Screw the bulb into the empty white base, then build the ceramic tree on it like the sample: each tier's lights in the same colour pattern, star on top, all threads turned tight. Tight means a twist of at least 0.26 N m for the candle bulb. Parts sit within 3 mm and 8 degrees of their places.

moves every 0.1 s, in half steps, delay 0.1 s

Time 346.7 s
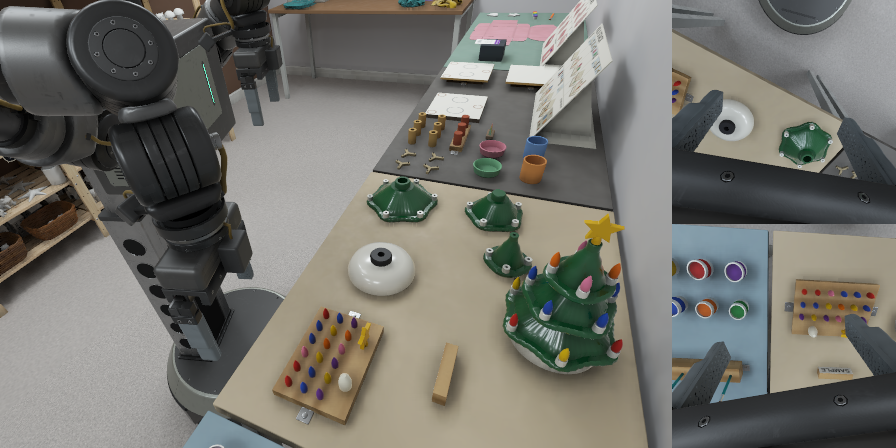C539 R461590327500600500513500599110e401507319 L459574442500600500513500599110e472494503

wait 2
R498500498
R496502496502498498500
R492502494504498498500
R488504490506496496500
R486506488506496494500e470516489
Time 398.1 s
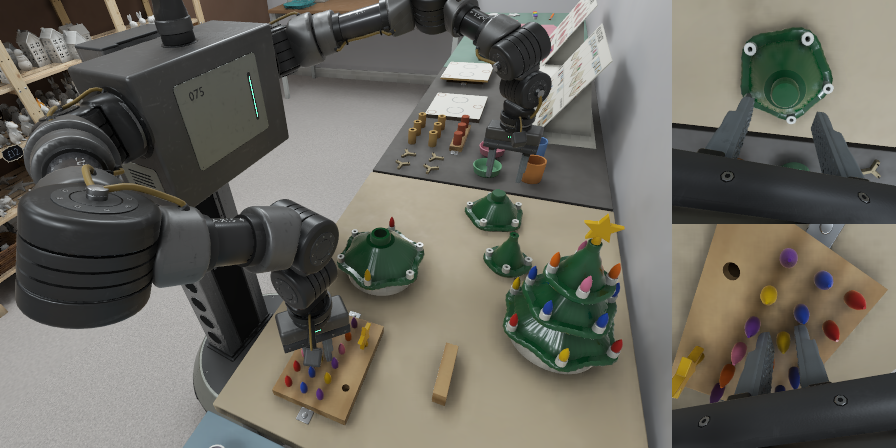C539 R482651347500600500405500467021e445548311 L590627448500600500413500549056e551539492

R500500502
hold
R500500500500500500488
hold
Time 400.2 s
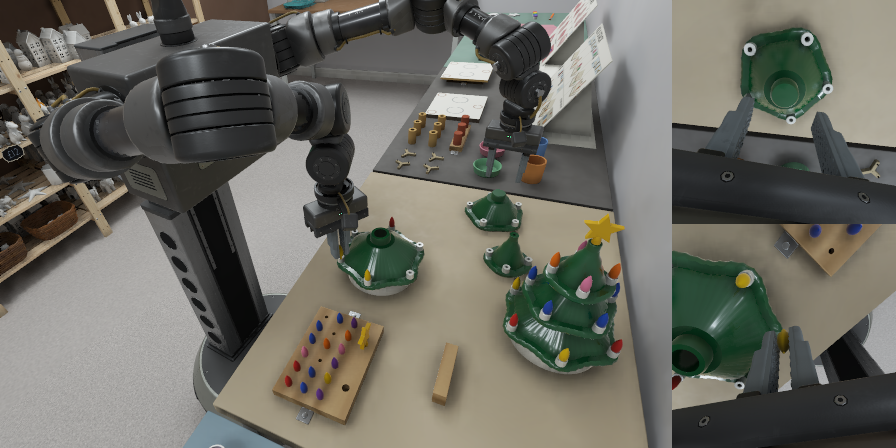C539 R493629394500600500415500448011e471531345 L590627448500600500413500549056e551538492

R524506603502486500500
R522510594502488500500e534508587
R518516570500490498500
R511516542500494498500
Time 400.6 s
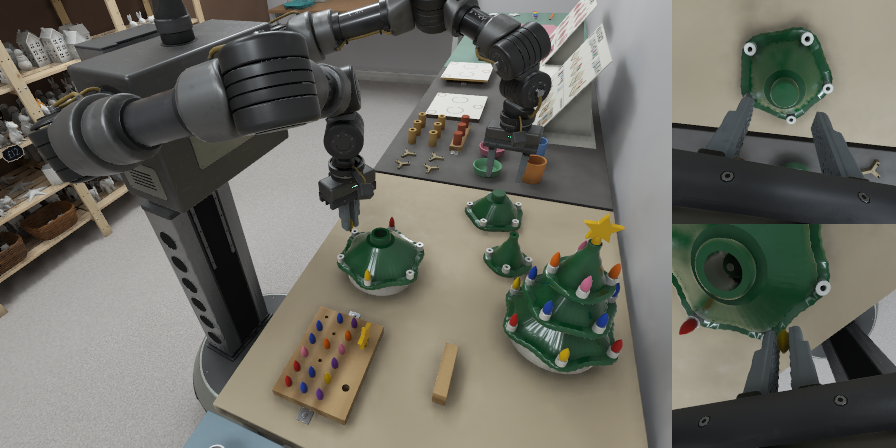C539 R498630415499600501420500440011e480533363 L590627448500600500413500549056e551538492

R504512518
hold
hold
hold
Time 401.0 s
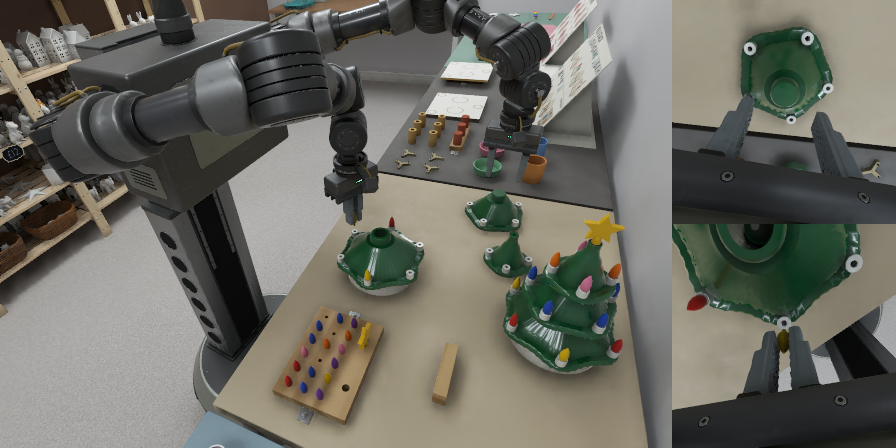C539 R500632421500600500421500438011e482535369 L590627448500600500413500549056e551538492

R500510500
R500520500
R500526498
R500526498
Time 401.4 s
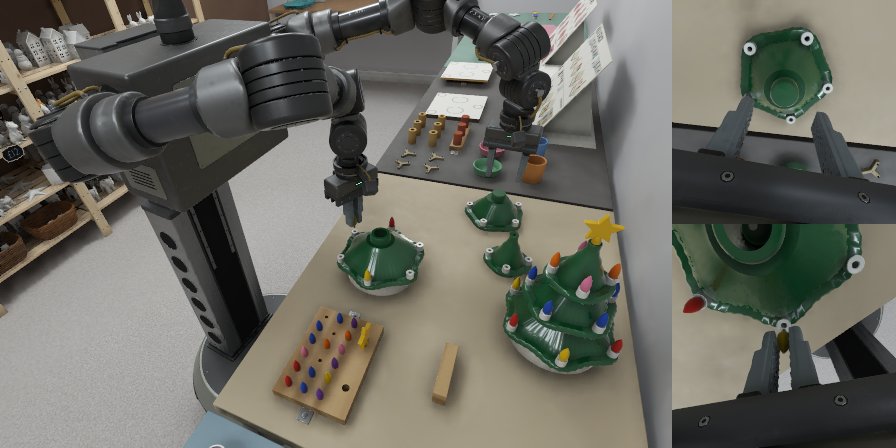C539 R500634421500600500421500438011e483536369 L590627448500600500413500549056e551538492

R498522500
R498514500
R500508500
hold
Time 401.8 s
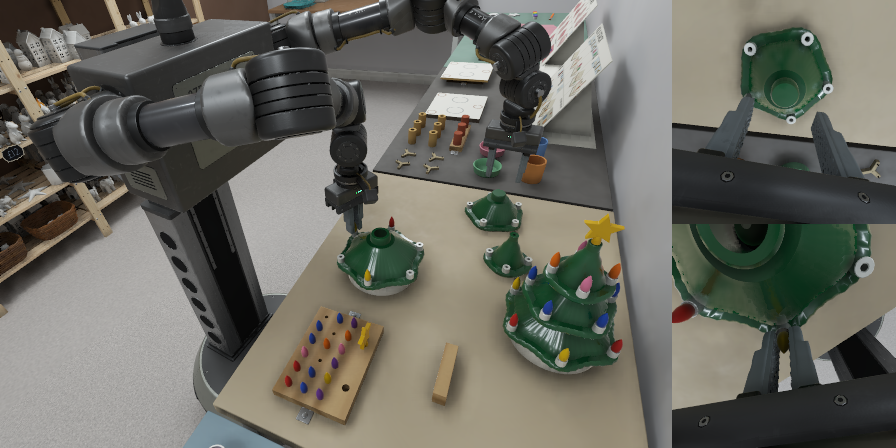C539 R500638421500600500421500438011e483540369 L590627448500600500413500549056e551538492

hold
hold
R498498500500500500510
hold
hold
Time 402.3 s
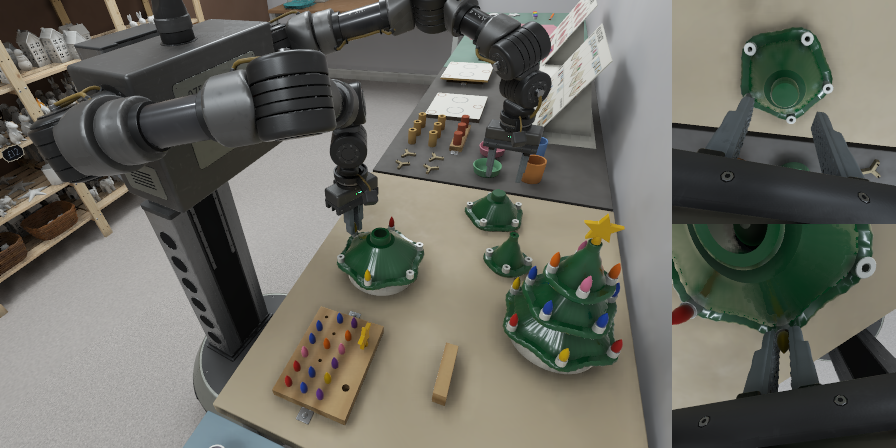C539 R500639421500600500421500438011e483540369 L590627448500600500413500549056e551538492

R500500500
hold
hold
R500490500
R500472500
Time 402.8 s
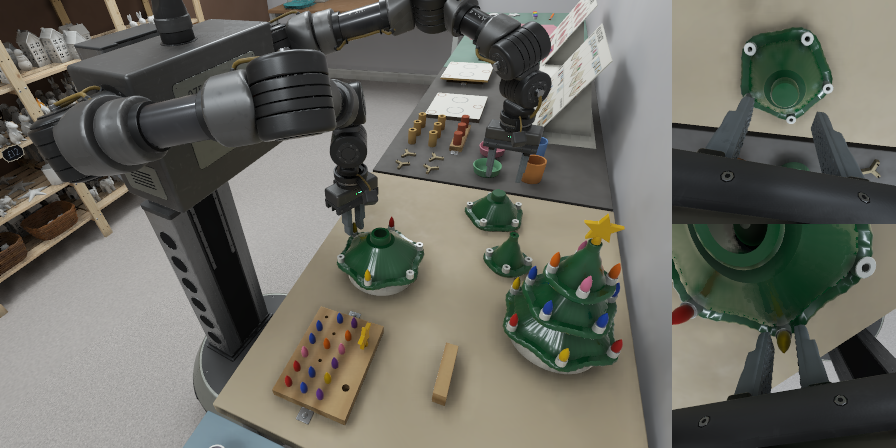C539 R500639421500600500421500438021e483540369 L590627448500600500413500549056e551538492

R496450490
R489432472500502500500
R481434446500506500500
R470454421500508500500
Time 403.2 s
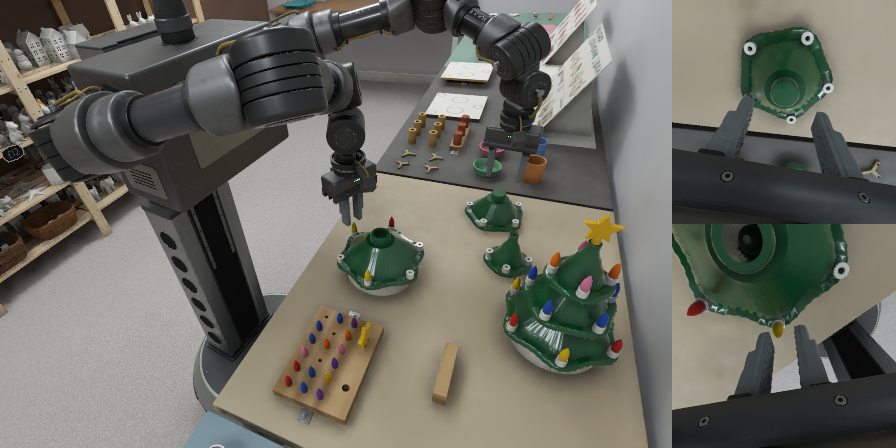C539 R498626416501600500420501440021e479531363 L590627448500600500413500549056e551538492

R464478401500508500500e454474409
R462492397500508502500
R464502397500510502500
R464508397500510502500
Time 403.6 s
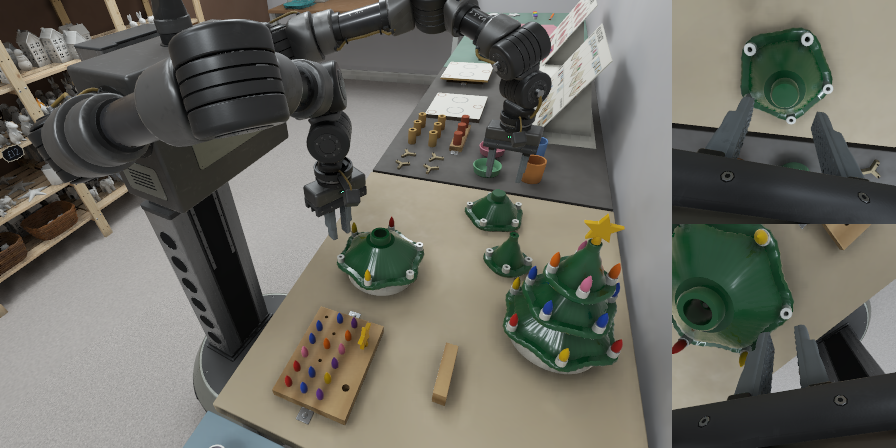C539 R491624395500600501417501445021e469528344 L590627448500600500413500549056e551538492

R462512399500510500500
R462516399498510500500
R464520401498510500500e436510423
R464524401500508500500e432514429
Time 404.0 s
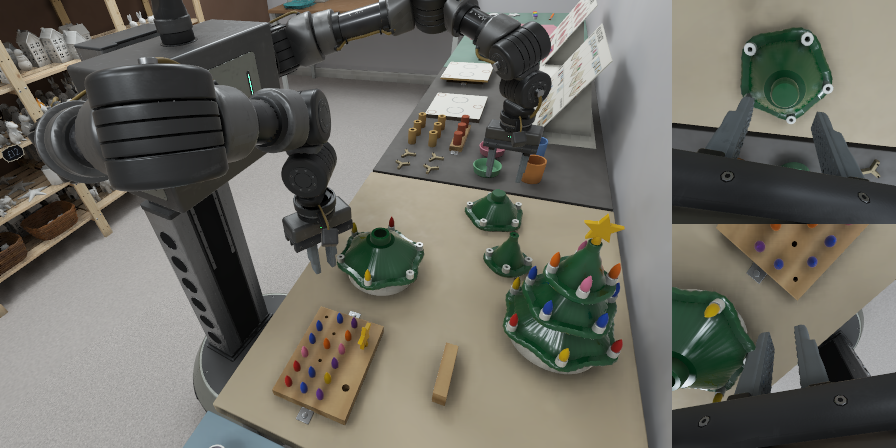C539 R484626377500600500413500450021e460530330 L590627448500600500413500549056e551538492

R464528401500508500500
R464532401500510502500
R464538405500510502500
R466546409498508500500
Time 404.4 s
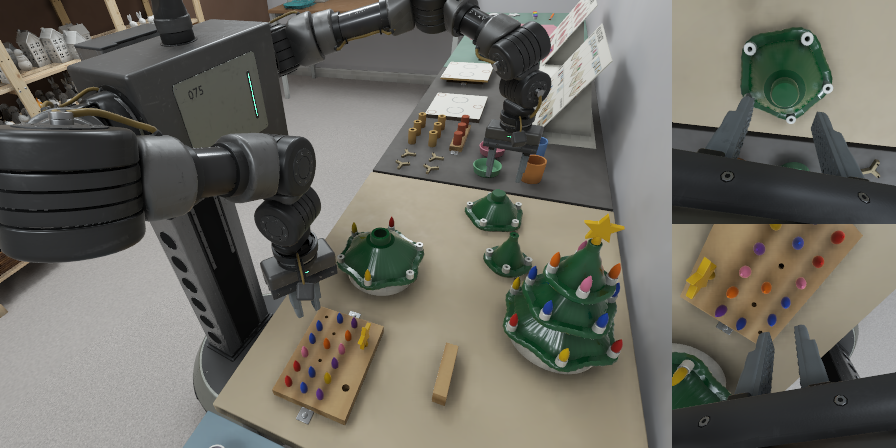C539 R476633355500600501410500456021e442536312 L590627448500600500413500549056e551538492

R472558425498506500500
R483570448
R491568474500504500500e494546488
R498554490
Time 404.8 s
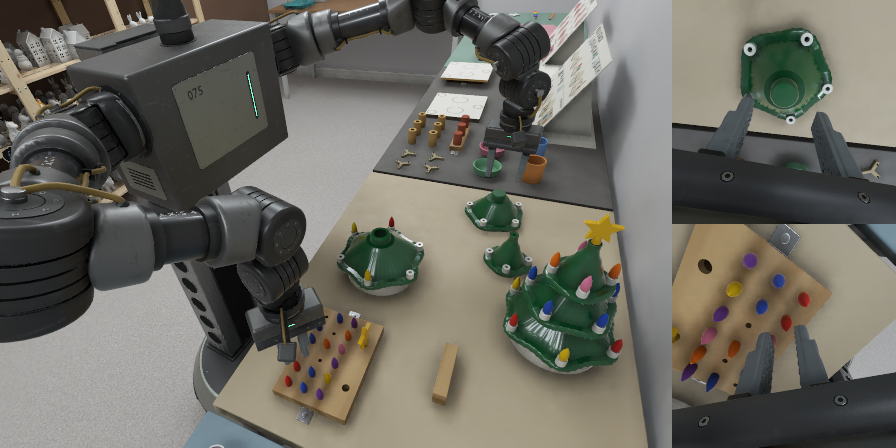C539 R472645343500600501409500459021e435544306 L590627448500600500413500549056e551538492

R500532498
hold
hold
hold
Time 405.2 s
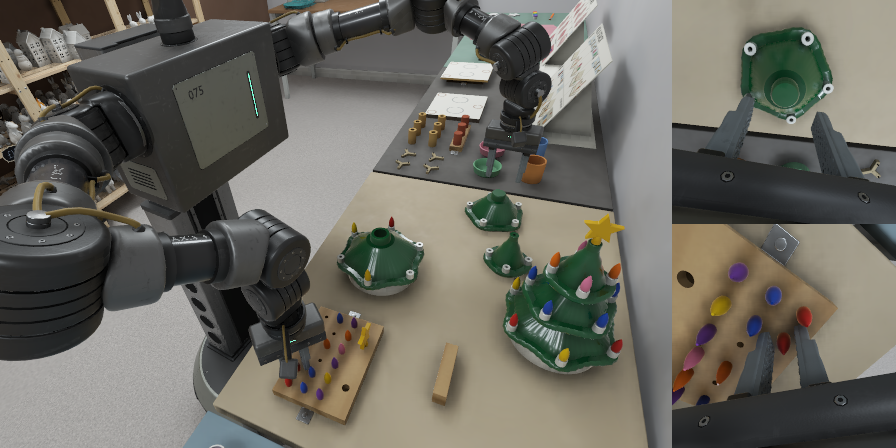C539 R472651343500600501408500460021e435549306 L590627448500600500413500549056e551538492

hold
R500500502500500500488
hold
R500500500
hold
